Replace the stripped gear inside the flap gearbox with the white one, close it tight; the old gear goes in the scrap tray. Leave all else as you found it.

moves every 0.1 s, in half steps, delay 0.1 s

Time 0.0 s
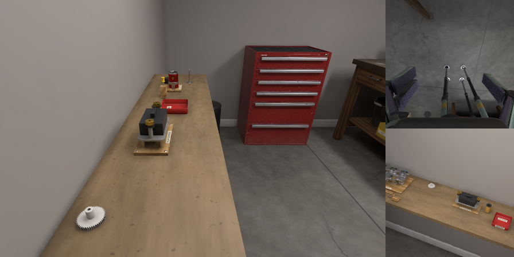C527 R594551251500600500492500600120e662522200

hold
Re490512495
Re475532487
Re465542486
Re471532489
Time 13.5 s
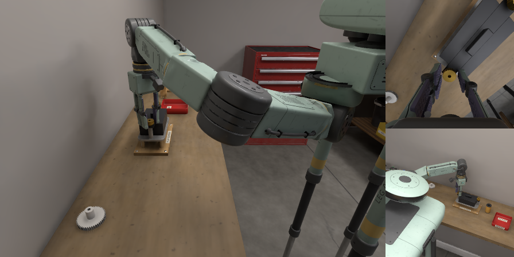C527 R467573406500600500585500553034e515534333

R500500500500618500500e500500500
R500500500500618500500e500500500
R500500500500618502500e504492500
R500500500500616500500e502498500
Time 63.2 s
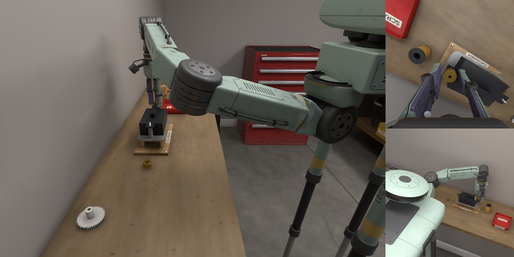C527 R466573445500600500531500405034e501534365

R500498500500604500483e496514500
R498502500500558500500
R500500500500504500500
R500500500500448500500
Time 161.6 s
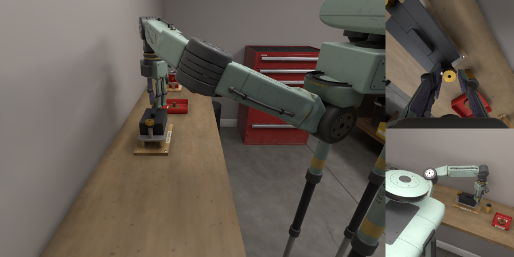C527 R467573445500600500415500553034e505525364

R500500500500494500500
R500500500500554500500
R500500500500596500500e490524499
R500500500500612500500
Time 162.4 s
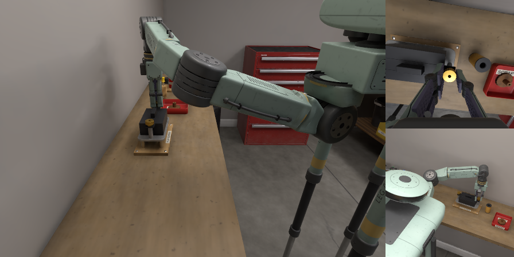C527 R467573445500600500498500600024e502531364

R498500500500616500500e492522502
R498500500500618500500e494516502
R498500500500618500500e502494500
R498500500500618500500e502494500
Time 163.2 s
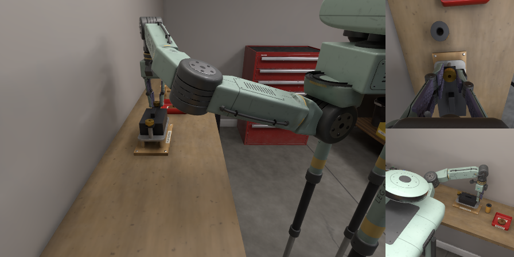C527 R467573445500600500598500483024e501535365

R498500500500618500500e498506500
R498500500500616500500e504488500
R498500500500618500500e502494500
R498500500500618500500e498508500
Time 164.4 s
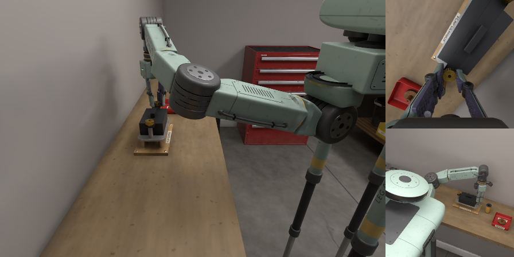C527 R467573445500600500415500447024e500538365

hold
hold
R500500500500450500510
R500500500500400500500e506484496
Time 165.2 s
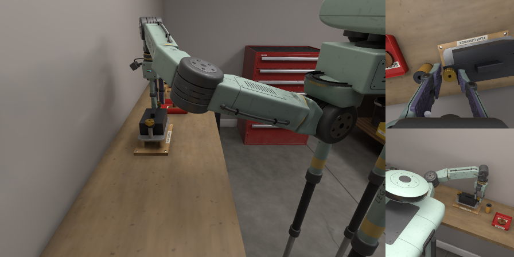C527 R466573445500600500491500400034e501535365

R500502500500384500500
R500498500500382500500e510474497
R500500500500382500500
R500498500500380500500e512472499
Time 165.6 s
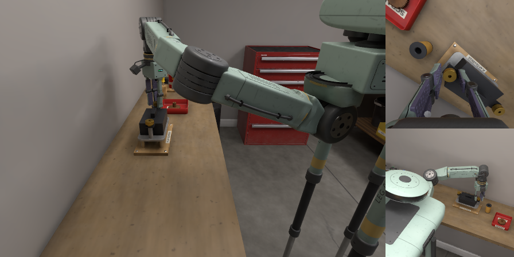C527 R467573445500600500572500431034e503529364

R500500500500384500500
R500500500500380500500e502496500
R500500500500380500500
R500500500500382500500e498506498
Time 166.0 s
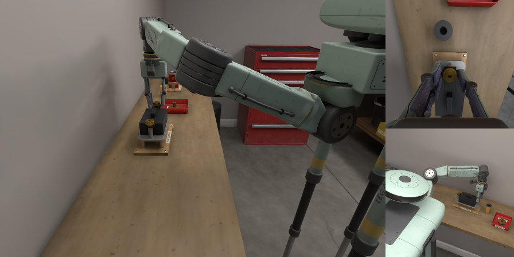C527 R467573445500600500597500524034e505525364

R500498500500384500500
R500500500500382500500e500500500
R500500500500382500500
R500500500500380500500e500498502
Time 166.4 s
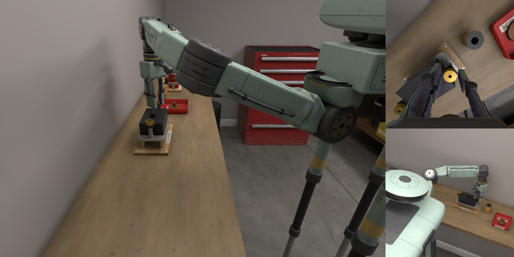C527 R467573445500600500553500585034e505525364

R500500500500382500500e496508500
R500502500500382500500
R500500500500382500500e498504500
R500498500500382500500
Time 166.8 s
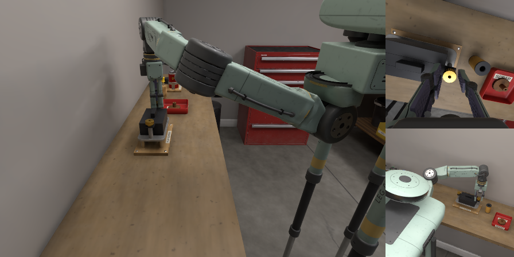C527 R466573445500600500466500594034e505525364

R500500500500384500500e502496500
R500500500500390500483e500502500
R500500500500438500500
R500500500500492500500
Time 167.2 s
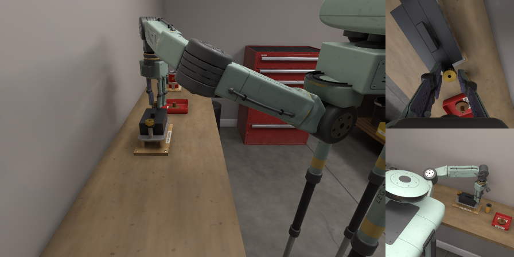C527 R467573445500600500409500541031e505526364

R500500500500554500500
R500500500500596500500
R500500500500614500500e490524501
R500500500500618500500
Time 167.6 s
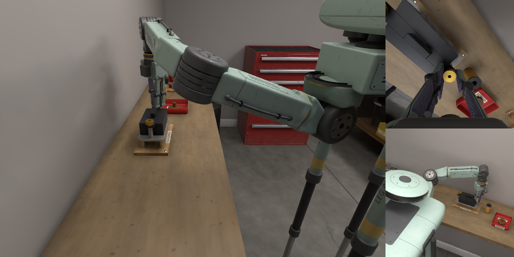C527 R467573445500600500445500584024e503530364

R500500500500618500500e492522500
R500500500500618500500
R500500500500618500500e492522502
R500500500500618500500e498508500
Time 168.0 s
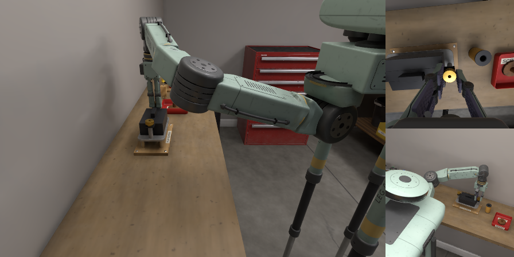C527 R467573445500600500519500598024e501534365

R500500500500620500500e504492498
R500500500500618500500e502498498
R500500498500618500500e498508498
R500500500500614500504e502494498
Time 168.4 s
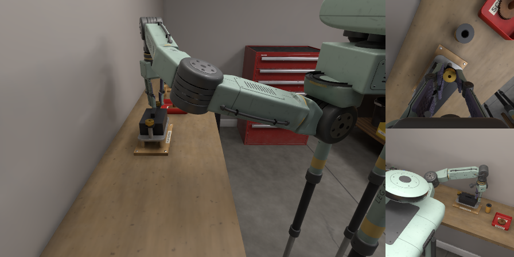C527 R467573445500600500589500546024e501535365

R498500500500616500500e502494500
R498500500500616500500
R498500500500620500500e500500500
R498500500500618500500e504488498
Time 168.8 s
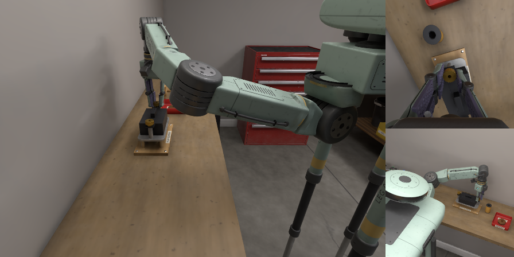C527 R467573445500600500592500461024e501536365

R498500500500616500500
R498500500500616500500e500500500
R498500500500616500500e504488500
R498500500500618500500
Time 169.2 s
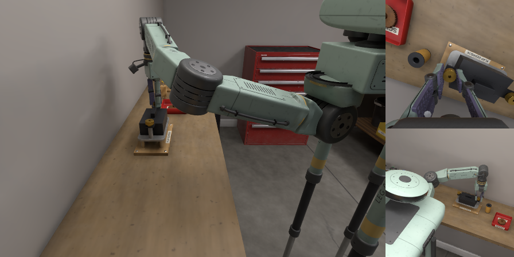C527 R467573445500600500528500404024e501535364

R498500500500618500500e496510502
R498500500500616500500e504488500
R498500500500618502500e502492500
R498500500500610500500
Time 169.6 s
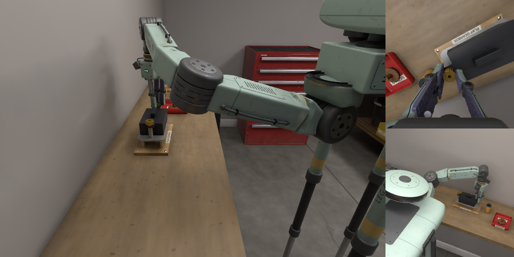C527 R467573445500600500444500417024e501535365

R498500500500570500500
Re500500500
hold
hold
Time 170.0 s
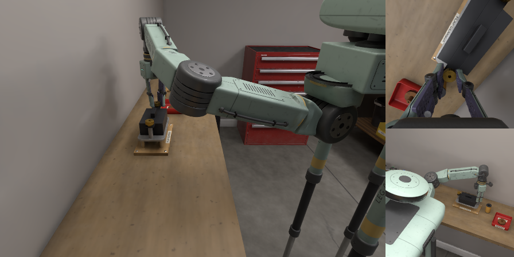C527 R467573445500600500415500447024e501537365

R500500500500450502510
R500500500500400502500e506484496
R498500500500382500500e510474495
R498500500500382500500
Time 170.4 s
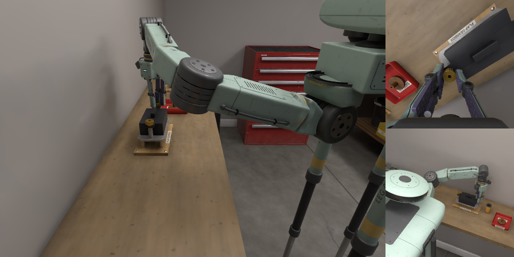C527 R467573445500600500448500414024e501535364

R498500500500380500500e510474497
R502500500500382500500
R502498500500384500500e510472499
R500500500500384500500
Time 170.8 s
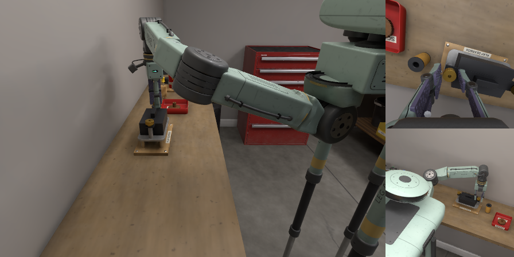C527 R467573445500600500534500406034e503530364

R500500500500380500500
R500500500500380500500e502496500
R500500500500384500500
R500500500500382500500e498504502
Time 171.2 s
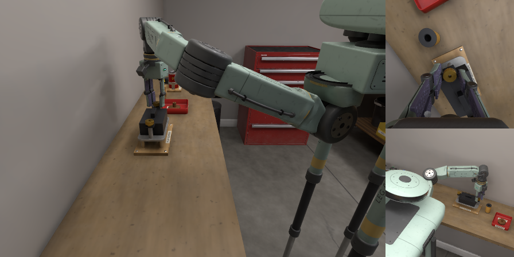C527 R467573445500600500598500479034e505526364

R500500500500382500500
R500500500500380500500e500500500
R500500500500382500500
R500500500500384500500e500498502
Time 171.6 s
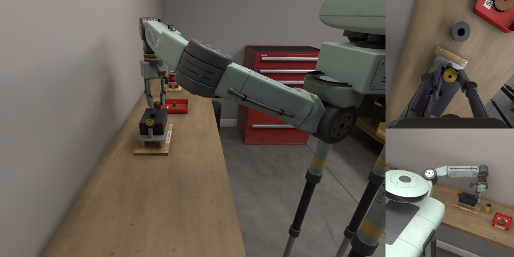C527 R467573445500600500584500554034e505526364

R500500500500380500500e498506500
R500500500500380500500
R500500500500380500500e500500500
R500498500500382500500
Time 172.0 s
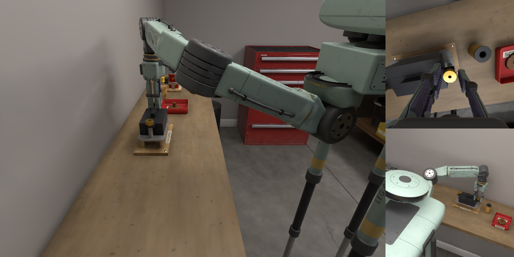C527 R466573445500600500511500599034e505526364

R500500500500382500500e500500500
R500500500500384500500e498506498
R500500500502380500500
R500500500500392500483e500502498
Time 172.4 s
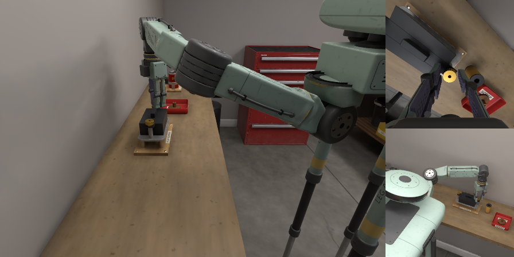C527 R467573445500600500429500571034e505526364

R500500500500438500500
R500500500500494500500
R500500500500552500500
R500500500500596500500
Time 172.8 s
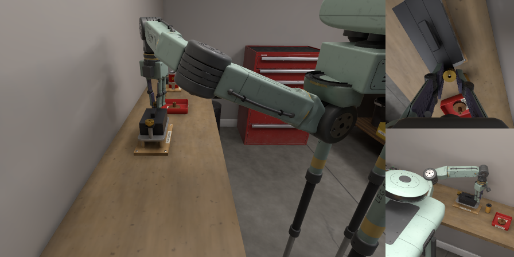C527 R467573445500600500416500555025e504528364

R500500500500612500500
R500500500500614500500e492524500
R500500500500616500500
R500500500500618500504e492522502
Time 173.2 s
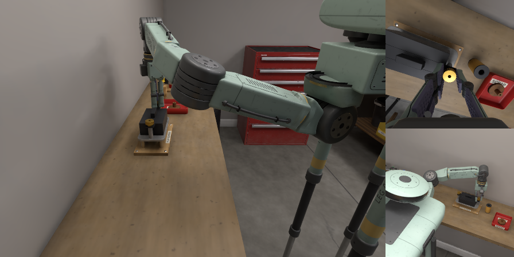C527 R467573445500600500476500597024e502532364

R500500500500618500500
R500500500500616500500e502496498
R500500500500616500500e504486500
R498500498500618500500
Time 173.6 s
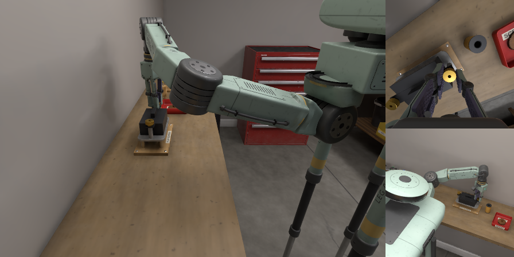C527 R467573445500600500561500580024e501535364

R498500500500614500500e498504502
R498500500500616500500e504488500
R498500500500616500500
R498500500500616500500e498506500
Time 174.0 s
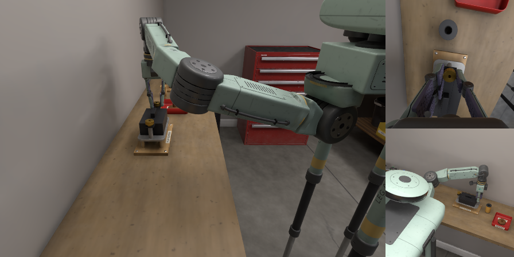C527 R467573445500600500600500504024e501535364

R498500500500618500500e504488498
R498500500500618500500e502496498
R498500500500618500500e496512502
R498500500500618500500e502496500
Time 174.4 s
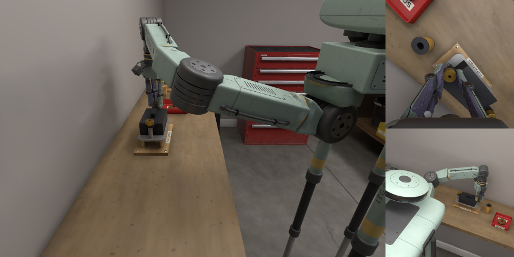C527 R467573445500600500567500425024e501535364

R498500500500618500500e504490498
R498500500500616500500
R498500500500616500500e498504502
R498500500500616500500e504488498
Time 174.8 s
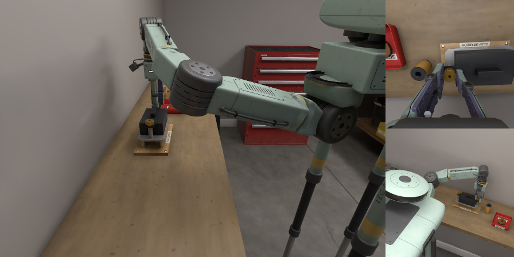C527 R467573445500600500484500401024e501536365

R500500500500618500500e502498498
R500500500500606500500
R500500500500568500500
hold
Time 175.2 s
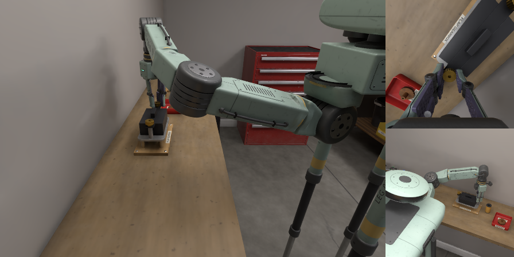C527 R467573445500600500416500446024e500538365

R500500500500504500500
hold
R500500500500492500510e502492498
R500500500500452500500e504486498
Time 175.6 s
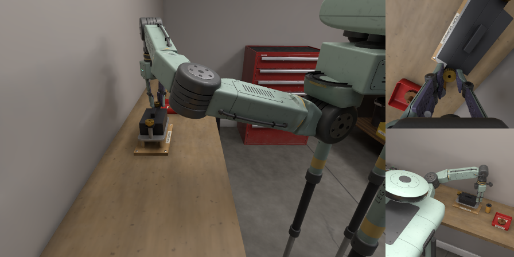C527 R467573445500600500415500447024e500538365

R500500500500408500500e508478496
R500500500500390500500
R500498500500386500500e508478498
R500500500500384500500
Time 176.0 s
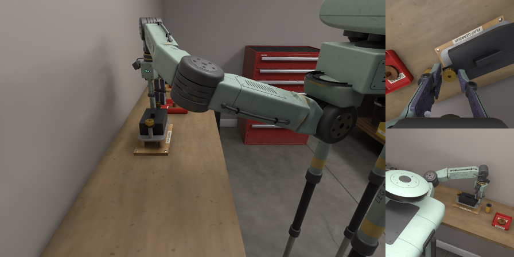C527 R467573445500600500467500406034e501534364

R500500500500384500500e510476497
R500502500500386500500
R500500500500386500500e510474499
R500500500500384500500
